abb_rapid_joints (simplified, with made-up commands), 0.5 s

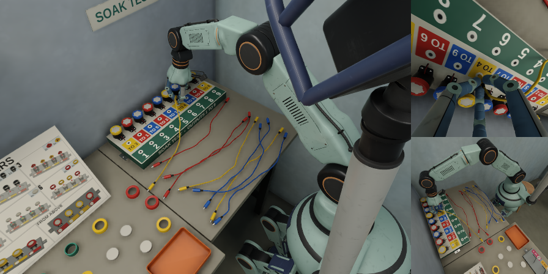R joints 9 39 65 11 63 -104, 616 -58 73, 8 13 -99, -1 99 13, 7, tips 0 -5 148, 13 8 147, -12 7 147. Torso joints 169. Base. Camera -1 489 781, 43 -49 -76, -77 -64 -3
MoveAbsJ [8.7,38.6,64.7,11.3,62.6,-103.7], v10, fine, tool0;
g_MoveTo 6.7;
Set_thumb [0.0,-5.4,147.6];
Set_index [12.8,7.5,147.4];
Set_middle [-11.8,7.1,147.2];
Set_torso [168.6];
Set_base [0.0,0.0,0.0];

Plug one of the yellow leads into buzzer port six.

MoveAbsJ [8.7,38.7,64.7,11.3,62.5,-103.7], v10, fine, tool0;
g_MoveTo 26.3;
Set_thumb [0.0,23.7,126.0];
Set_index [-22.1,-13.1,118.1];
Set_middle [22.2,-12.7,117.9];
Set_base [0.1,0.0,0.0];
